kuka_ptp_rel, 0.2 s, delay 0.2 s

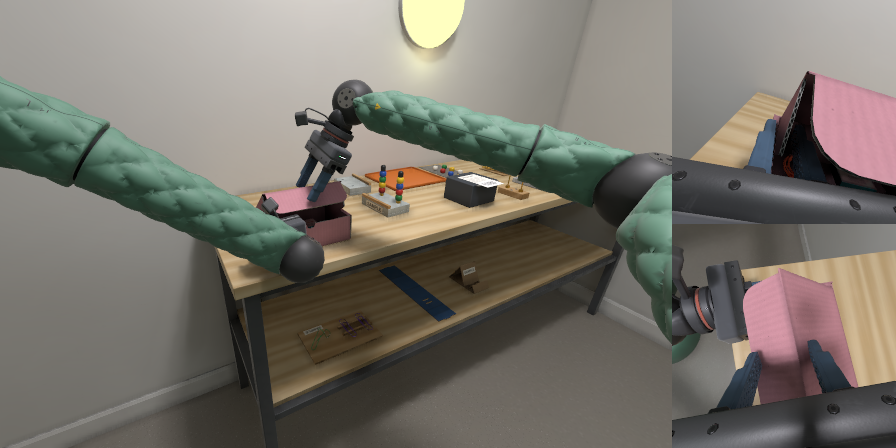R joints 100 35 -84 88 -66 78 -59, 853 -46 147, 0 49 -87, 92 34 20, 54. L joints 120 16 -131 112 -154 99 132, 858 59 80, 92 38 0, 38 -92 5, 19. Torso joints 444. Base. Head -8 24. Camera 155 -14 386, 90 -12 -42, -14 -99 0

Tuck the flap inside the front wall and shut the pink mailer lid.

R: PTP_REL {A1 0.06, A2 -0.02, A3 0.03, A4 -0.04, A5 0.04, A6 0.07, A7 0.01}
L: PTP_REL {A1 0.72, A2 -0.47, A3 0.80, A4 2.98, A5 1.74, A6 2.44, A7 0.60}
L: GRIP(24.5)
SET_torso({t1 -1.1})
